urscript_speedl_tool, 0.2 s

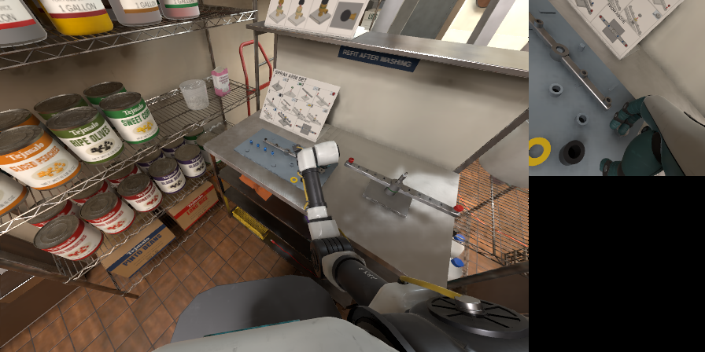R 228 581 535, 0 100 0, 38 0 92, 41, tips 15 19 125, 24 75 126, 6 75 125, -10 40 66, -21 39 60. Base. Camera 1525, 0 76 66, 100 0 0

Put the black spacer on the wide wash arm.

speedl(in_tool([0.055, -0.051, -0.002, 0.00, 0.00, -0.53]), a=5)
rq_move(145)
set_thumb([0.000, 0.000, 0.000])
set_index([0.000, 0.000, 0.000])
set_middle([0.000, 0.000, 0.000])
set_ring([0.000, 0.000, 0.000])
set_little([0.000, 0.000, 0.000])
set_base([0.000, 0.000, 0.00])
